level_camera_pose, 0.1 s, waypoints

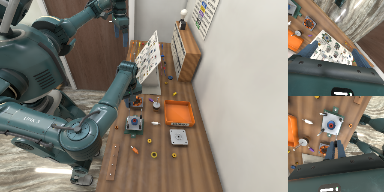R -38 539 456, 0 100 1, -88 1 -47, 10. L -103 360 767, 0 100 -1, -47 1 88, 110. Base. Camera 687, 5 72 69, 100 -7 0
R491635364500600501412501453010 L474590442500600499453501588110 B500500500

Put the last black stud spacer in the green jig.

R491639364501600500412501453000 L474590442500600499454501589110
